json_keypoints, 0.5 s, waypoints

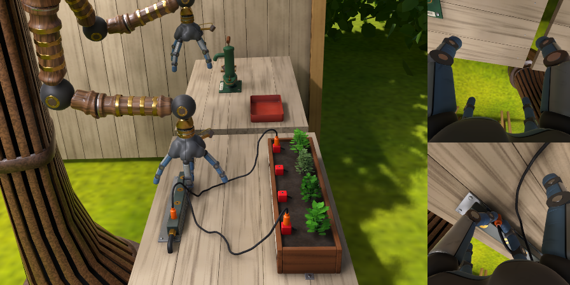R 433 -277 842, 0 0 -100, -33 -94 0, 12, tips 0 -16 179, 121 0 174, 2 16 180, -122 0 174. L 610 368 1065, 0 0 -100, 57 -82 0, 195, tips 0 110 179, 110 0 179, 0 -110 179, -110 0 179. Base. Camera 161 -1708 1731, 22 86 -46, 96 -28 -6
{"right": {"points": [433.2, -276.7, 962.0, 438.2, -261.5, 841.9, 427.5, -292.2, 842.0], "thumb": [0.0, -16.1, 179.1], "index": [121.2, 0.0, 174.3], "middle": [1.6, 16.0, 179.6], "ring": [-121.8, 0.0, 174.0]}, "left": {"points": [610.6, 368.5, 1185.0, 672.3, 280.2, 1064.9, 548.6, 456.6, 1065.0], "thumb": [0.0, 109.8, 178.8], "index": [109.8, 0.0, 178.8], "middle": [0.0, -109.8, 178.8], "ring": [-109.8, 0.0, 178.8]}, "base": [0.0, 0.0, 0.000]}

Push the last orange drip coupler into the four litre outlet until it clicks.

{"right": {"points": [426.1, -274.4, 960.2, 428.9, -265.2, 840.1, 422.3, -284.1, 840.2], "thumb": [0.0, -10.9, 175.9], "index": [121.9, 0.0, 173.8], "middle": [-0.6, 6.8, 175.2], "ring": [-120.8, 0.0, 174.1]}, "left": {"points": [610.8, 368.6, 1184.9, 672.4, 280.3, 1064.8, 548.8, 456.7, 1064.9]}, "base": [-0.1, 0.0, 0.000]}
